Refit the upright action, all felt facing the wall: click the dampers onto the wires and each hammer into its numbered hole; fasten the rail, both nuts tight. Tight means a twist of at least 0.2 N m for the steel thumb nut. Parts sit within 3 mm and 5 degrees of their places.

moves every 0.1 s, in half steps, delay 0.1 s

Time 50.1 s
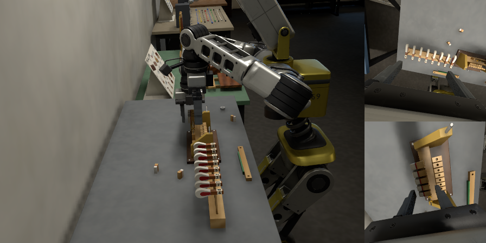C526 R501655567500600500600500499048e511591638 L506609481500600500500500600110e555579435

R500458504 L473550531500444500460e481488513
R501460514 L464562544500422500474e469478523
R504464536 L456570554500404500500e455476532
R507470564 L453576558500394502500
R510474592 L449580560500392502500e436494539
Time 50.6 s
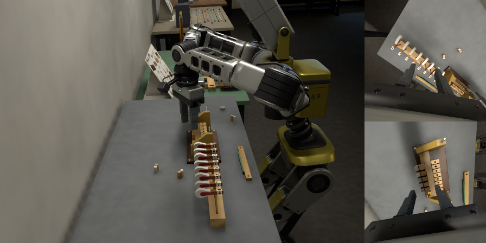C526 R502644572500600500600500499048e515587646 L497625492501600500438501578048e545574442

R511476614 L449582560502390502500e432498545
R512478624 L449584560502390502500e428510547
R514480625 L451584562500390502500e428514553
R514482625 L451584562500390502500e431512563
R514484625 L449582560500390502500e433526561
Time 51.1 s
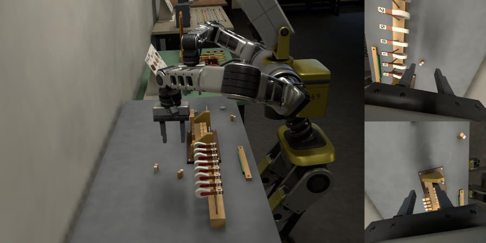C526 R505638604500600499600500499048e538592671 L484647508501600500401501487048e526575456

R513484616 L449580560500392504500e435534563
R511486600 L451580560500392504500e441530571
R505488572 L453574556502398502500e449534568
R504492546 L458566552502410502500e457548556
R501496520 L468554538500434502500
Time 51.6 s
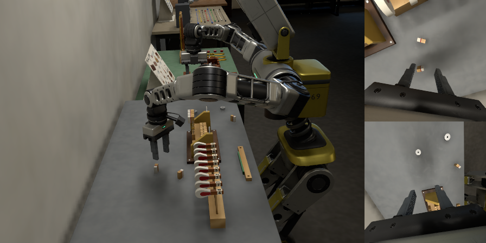C526 R508634630500600499600500499048e556598681 L471668524501600500456500410048e510586474

R500498506 L481540523500458502500
L490520510502480502500
hold
hold
L500500500
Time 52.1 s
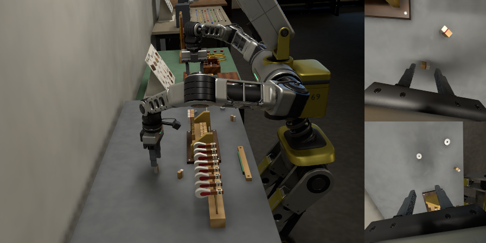C526 R508634631500600500600500499048e556598681 L467675528500600500482500402048e508589478

L500502500
L502514500498502500500
L502528500498506500500
L500536500
L500534500
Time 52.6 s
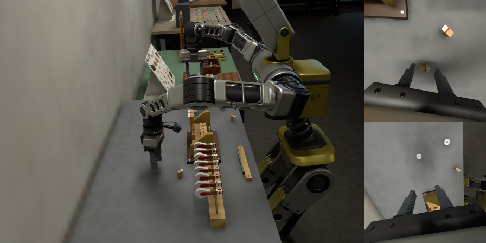C526 R508634631500600500600500499048e556598681 L468680528500600500479500402048e507592479

L502526500
L500516500
L500508500
hold
hold
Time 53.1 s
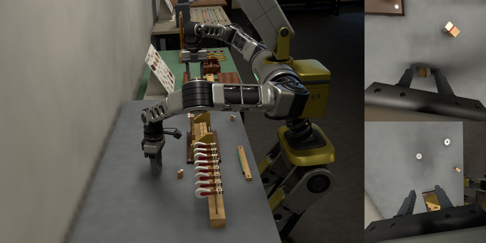C526 R508634631500600500600500499048e556598681 L468684528500600500479500402048e506594479

hold
hold
L500500500500502500464
hold
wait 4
L500482500
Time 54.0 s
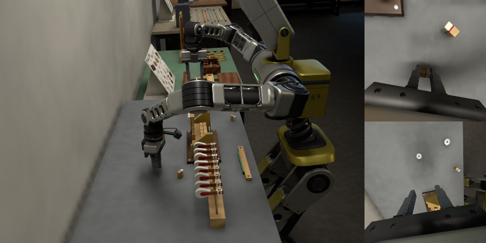C526 R508634631500600500600500499048e556598681 L468684528500600500478500402024e506594479

L502464502500502500500
L511446512500512500500
L523434525500526500500
L542424544500548500500
L559418561500568498500
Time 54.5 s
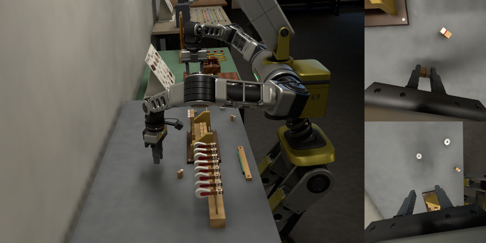C526 R508634631500600500600500499048e556598681 L471671532499600500464500407024e509586478

L572418575500584498500
L578422582500592498500e506460536
L580430584500594498500e504464544
L578438582500590498500
L567456569500576498500
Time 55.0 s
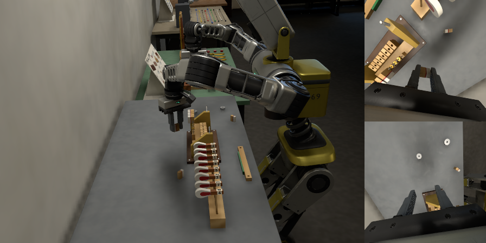C526 R508634631500600500600500499048e556598681 L491650553500600500407500462024e510576488

L550472552500560500500
L531494531500536500500
L515510515500518498500
L504522506
L500526502
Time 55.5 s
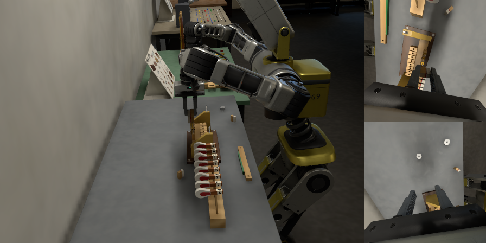C526 R508634631500600500600500499048e556598681 L501647563500600500400500502024e509577494

L500518500
hold
hold
hold
L498504498
L498506498502500502500
